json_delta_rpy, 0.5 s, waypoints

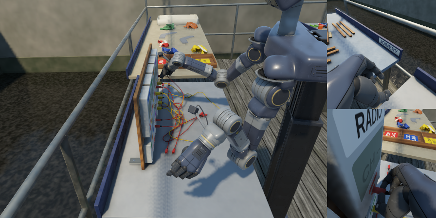R 638 -356 191, 53 6 -85, 16 -99 3, 1, tips 16 36 106, 18 58 109, 6 45 63, -10 43 56, -22 42 51. L 377 459 243, 61 -8 -79, -17 -98 -4, 15, tips 15 -26 124, 15 -68 126, 6 -44 74, -10 -40 66, -21 -39 59. Base. Camera 252 985 809, 23 -82 -53, -97 -25 -3

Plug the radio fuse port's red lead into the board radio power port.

{"right": {"position": {"x": -8.1, "y": -2.1, "z": 18.5}, "rotation": {"roll": -0.2, "pitch": 0.0, "yaw": 0.5}, "grip": 0.12, "thumb": {"thumb_x": -0.4, "thumb_y": -8.5, "thumb_z": 1.1}, "index": {"index_x": -1.3, "index_y": 9.5, "index_z": -0.6}, "middle": {"middle_x": 0.0, "middle_y": -1.0, "middle_z": 2.0}, "ring": {"ring_x": 0.0, "ring_y": -1.0, "ring_z": 2.0}, "little": {"little_x": 0.0, "little_y": -1.0, "little_z": 1.0}}, "left": {"position": {"x": 1.4, "y": 1.3, "z": -1.1}, "rotation": {"roll": -0.1, "pitch": 0.1, "yaw": 0.0}, "thumb": {"thumb_x": 0.2, "thumb_y": -0.1, "thumb_z": 0.0}, "index": {"index_x": -0.1, "index_y": 0.4, "index_z": 0.0}, "middle": {"middle_x": -0.4, "middle_y": 0.4, "middle_z": -0.5}, "ring": {"ring_x": -0.1, "ring_y": 0.1, "ring_z": -0.6}, "little": {"little_x": -0.6, "little_y": -0.1, "little_z": -0.5}}, "base": {"forward": 0.2, "left": 0.2, "turn_left": 0.1}}
